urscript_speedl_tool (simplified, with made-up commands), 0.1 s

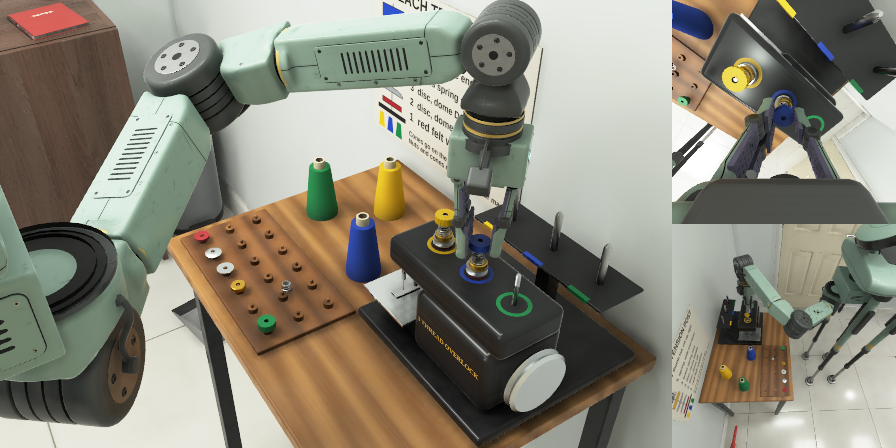R 156 518 664, 0 100 0, 94 0 -33, 24. Base. Camera 715, -2 59 80, 100 3 0

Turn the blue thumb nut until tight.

speedl(in_tool([-0.001, -0.002, 0.010, 0.01, -0.02, 2.08]), a=5)
rq_move(217)
set_base([0.000, 0.000, 0.00])
